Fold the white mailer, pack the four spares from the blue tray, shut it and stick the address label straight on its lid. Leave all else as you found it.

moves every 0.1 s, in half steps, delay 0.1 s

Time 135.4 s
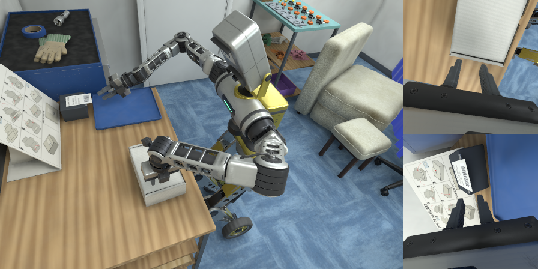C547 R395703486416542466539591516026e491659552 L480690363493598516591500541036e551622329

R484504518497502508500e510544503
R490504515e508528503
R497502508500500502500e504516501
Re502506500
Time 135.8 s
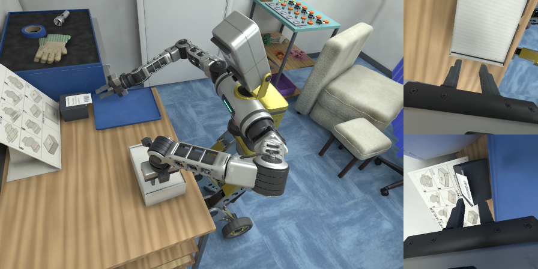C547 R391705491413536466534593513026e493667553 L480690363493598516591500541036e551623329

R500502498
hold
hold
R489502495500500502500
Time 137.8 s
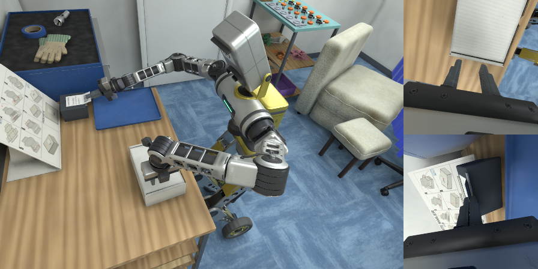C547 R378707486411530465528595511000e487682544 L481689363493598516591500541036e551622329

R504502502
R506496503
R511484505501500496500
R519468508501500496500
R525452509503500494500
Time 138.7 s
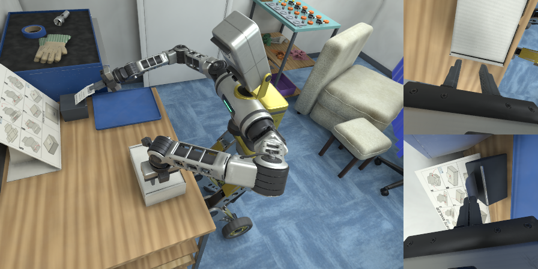C547 R385694489414537466535593513000e491672550 L480690363493598516591500541036e551623329

R508488501500498498500
hold
hold
R534494472503500494500
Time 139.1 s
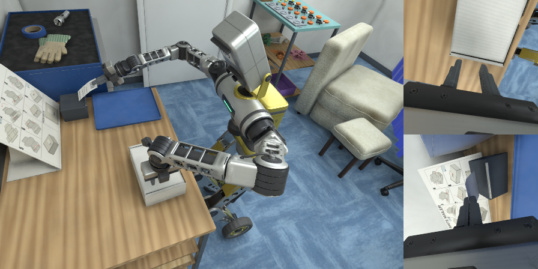C547 R388689490415541466538591515000e492669552 L480690363493598516591500541036e551623329

R568488444503498490500
R581484434503496490500
R581486434505496489500
R581486434505498489500
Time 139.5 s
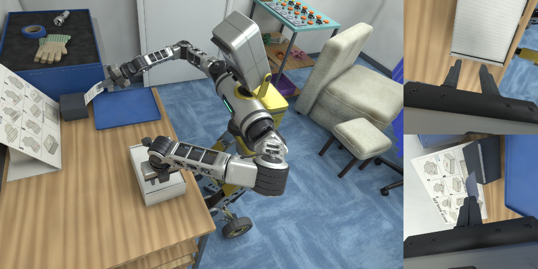C547 R400687480418546466542589517000e493669553 L481690363493598516591500541036e551623329

R581486432503498488500
R579488431503496490500e473502476
R576490427505496491500e460502465
R574492425
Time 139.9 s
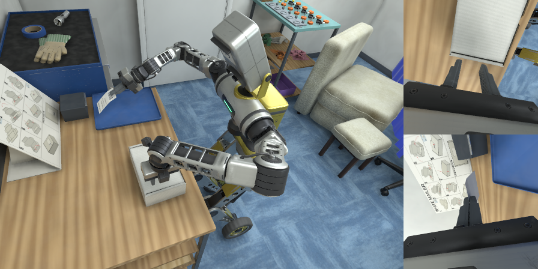C547 R418684466422553466549585521000e489669549 L480689363493598516591500541036e551622329

R570496422
R567498420
R565500418
R565500416500500498500
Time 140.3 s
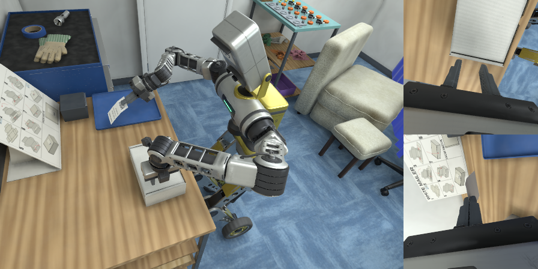C547 R434683449424556466551583523000e478672537 L480690363493598516591500541036e551622329

R565500418
R565500418e457492392
R565502418e463464393
R563506417498500504500e471444394
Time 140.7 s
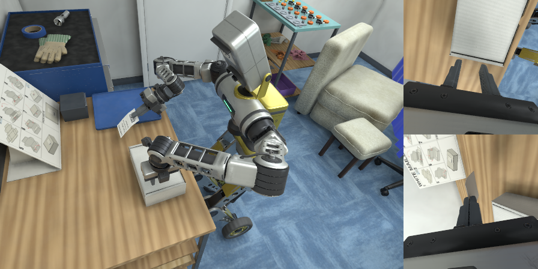C547 R446683433424556466551583523000e467674514 L480690363493598516591500541036e551622329

R565510418497500506500e479438393
R565510420497498508500e492438386
R565512420495498509500e507438384
R565514420495500509500e519438379
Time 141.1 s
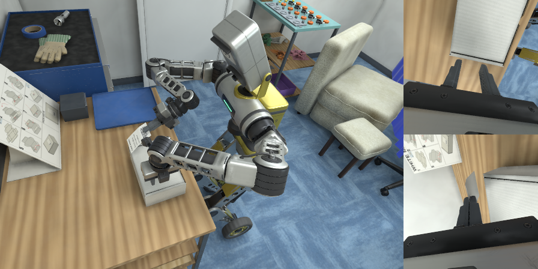C547 R460684415422553466548585522000e463661490 L480690363493598516591500541036e551622329

R562514423495500509500e533442381
R550512442497500508500e534454410
R533508462498500504500e530468439
R516504482e516484472
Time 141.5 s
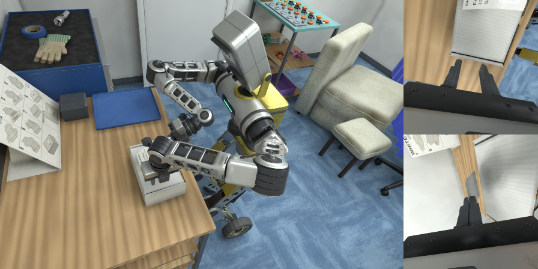C547 R474687398419545464541589519000e469649466 L480689363493598516591500541036e551622329

R505500495500498500500
hold
hold
R500518500e505494495
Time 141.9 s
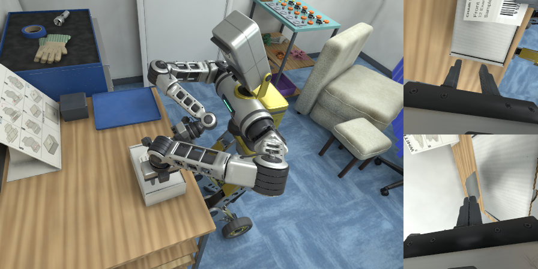C547 R477688395418544463540590518000e471646462 L480690363493598516591500541036e551622329

R500536500e510488487 L498500504502500500500
R506536503e512486483 L489506523511500505500
R515532506e515484480 L480512546523500511500
R517532508e517484476 L477516556528500514500
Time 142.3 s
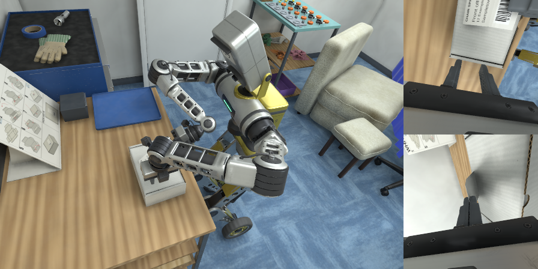C547 R478693395418544463540590518000e472644460 L479690365491598519591500541036e550623329

R515532508500500500500e519484474 L475514555530500514500
R511532505e519486476 L475514553530500514500
R508530503e519490476 L478518550528500514500
R506526503e512500481 L480524548525500511500
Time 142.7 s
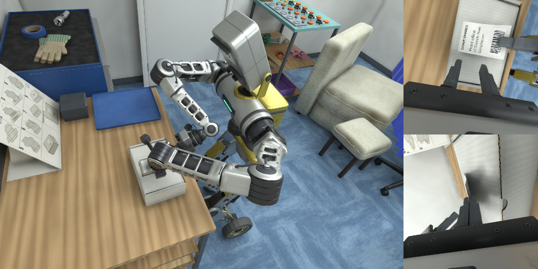C547 R481700396418544463540590518000e476641455 L475693376483591538591500541036e548629326

R504520502e505506489 L480530548519500508500e475514505
R502512500 L480544546
L483554538
L491548521502500500500
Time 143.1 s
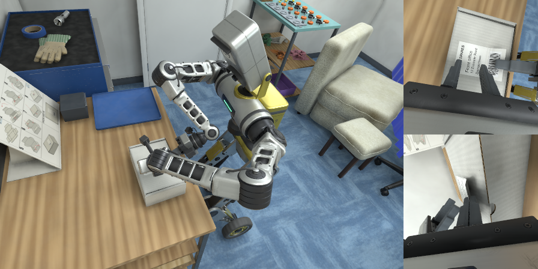C547 R481705397418544463540590518000e478641452 L469700388477582552591500541036e543633327

L497532506
L500518500
hold
hold
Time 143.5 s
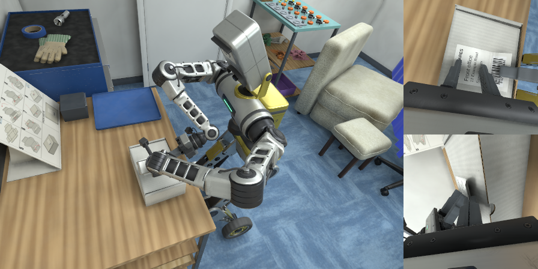C547 R481705397418544463540590518000e477641452 L468706391476581553591500541036e540635328

R502494500
R502492500500500500510
hold
hold
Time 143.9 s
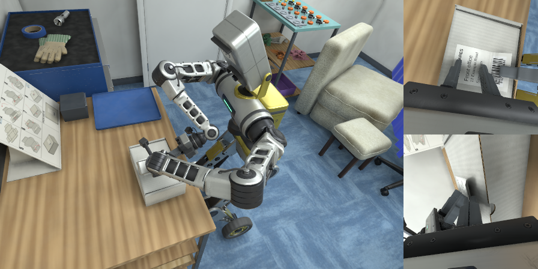C547 R481705397418545463541590519000e477641453 L468706391476581553591500541036e540636328

hold
R502492500 L500520500
hold
R508496503
R529484512
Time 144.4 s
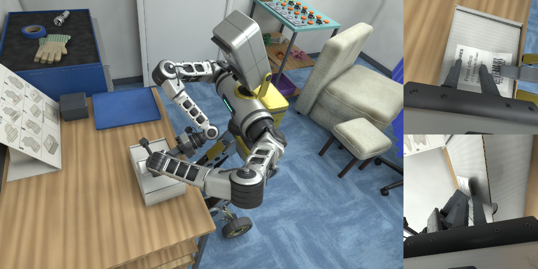C547 R481704397418544464540590518010e477641453 L468706391476581553591500541036e540636328

R542474521500500498500e515476490 L500516500
R526472536506500487500e508452519 L502504500
R500474548511500475540e478456566 L502492496
R474476563512500471500e456468607 L511490479
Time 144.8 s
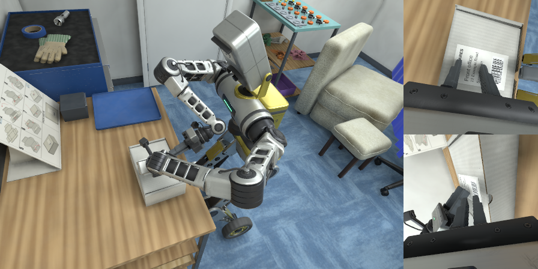C547 R488699402420548464543588520010e479635453 L468706391476581553591500541036e540635328

R459476571512500471500 L517494464
R452476577511500473500 L512510471
R448478578511500475510 L503520488
R446480578511500475500 L500520498
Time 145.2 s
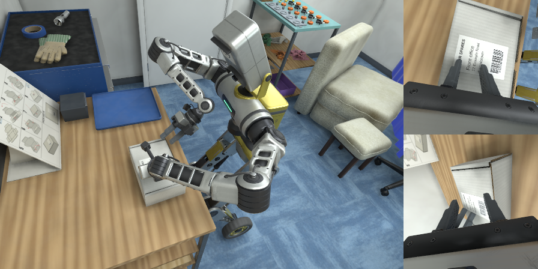C547 R481695414431565468559576527050e470630481 L470705386476582553591500541036e544636325

R446480576511502475500 L502518500
R444480576511502477500 L502504500
R444482576511500477500 L499490506
R444480576511500477500e535518603 L483488542
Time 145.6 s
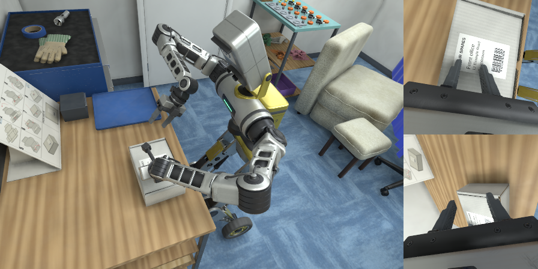C547 R468689434446580475573560533060e471631512 L471706385476581553591501541036e544636325

R448480574511500477500e536514583 L466494574
R458486557508500483500 L475512557
R471492537505500489500 L492522519
R488496517 L500520500
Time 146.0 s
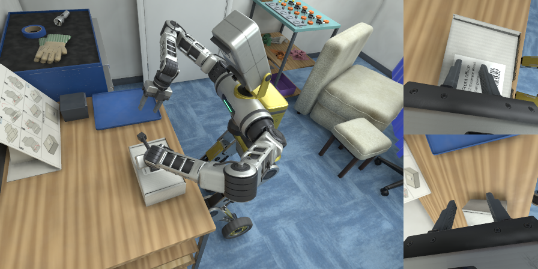C547 R457686449459589481582545536060e478635531 L466705396477582552591500541036e535634331

L502518498
R498502500502500500500 L502504498
L508490501
R498500500 L540488515
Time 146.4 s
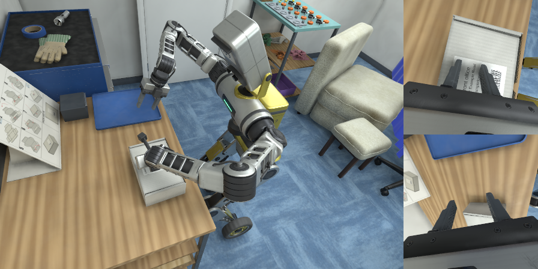C547 R456685451461591483583542537060e479636533 L466706396476582553591501541036e535634331

L569494529
L552510521
L517522506
L502522500
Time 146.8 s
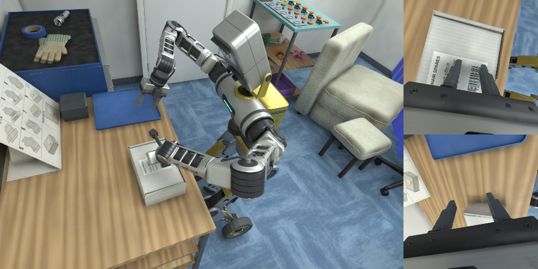C547 R456685451461591483583542537060e479636533 L476705400476582552591500541036e540629331

L502516500
L502502500
L505488493
L519486458
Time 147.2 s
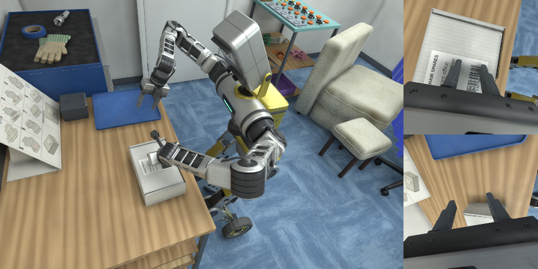C547 R456685451461591483583542537060e478636533 L476706400475581553591501541036e540629331

L533494428
L525512443
L508522481
L500522500
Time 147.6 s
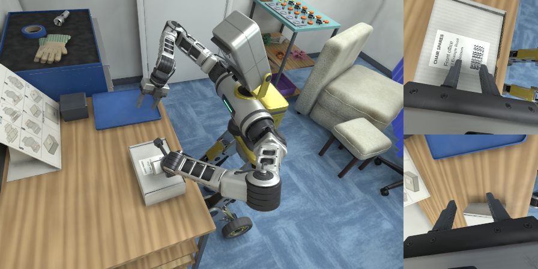C547 R456685451461591483583542537060e478636533 L481705390476582553591500541036e549632325

hold
L500500500e498504500
L500482500e504498501
L500480502e504494501
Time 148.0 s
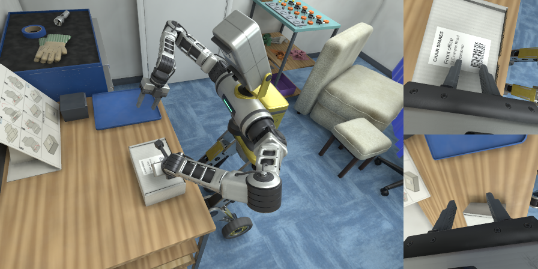C547 R456685451461591483583542537060e479636533 L481706389476582552591501541036e550633324

Le502496500
hold
hold
L509472479500500500524
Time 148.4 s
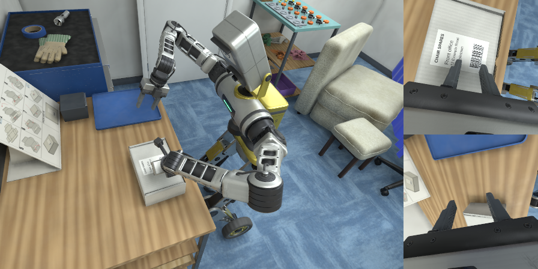C547 R456685451461591483583542537060e478636533 L481704390477582552591500541036e550632324

L520446456498500500500
L530446441490500497500
L535462434483500492500
L535468430481500492500
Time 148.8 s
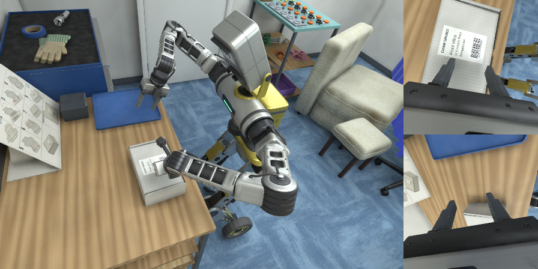C547 R456685451461591483583542537060e478636533 L485695381477584550591500541060e559631322

L537470428481500492500
L538472426481500492500e543504493
L537474430483500490500
L527480445487500492500
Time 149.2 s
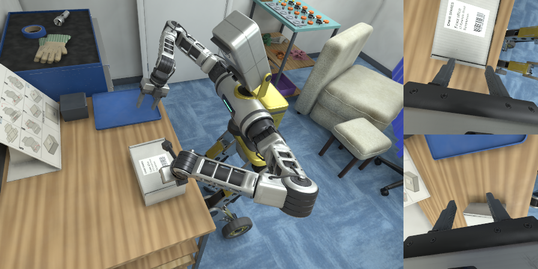C547 R456685451461591483583542537060e479636533 L493688366482591538591501541060e570630321

L519486464491500495500
L508494481494500497500
hold
hold
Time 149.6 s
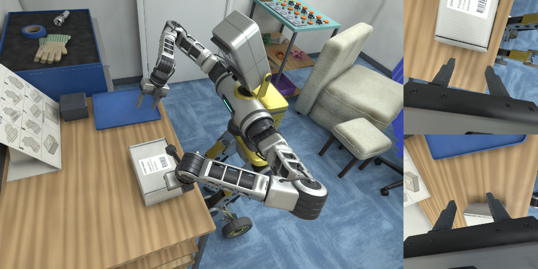C547 R456685451461591483583542537060e479636533 L497685358486594532591500541060e574631320

L500500500
hold
hold
hold
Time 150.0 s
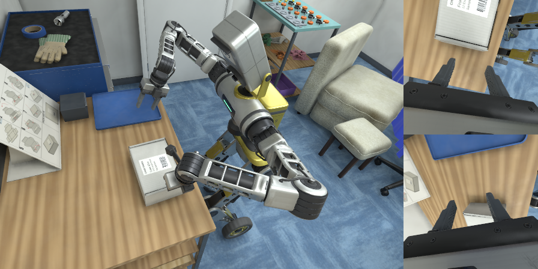C547 R456685451461591483583542537060e478636533 L497685357486594531591500541060e574630320

hold
hold
hold
hold
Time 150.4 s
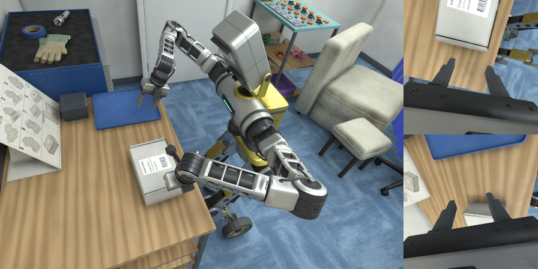C547 R456685451461591483583542537060e478636533 L497685357486594531591500541060e574630320

done
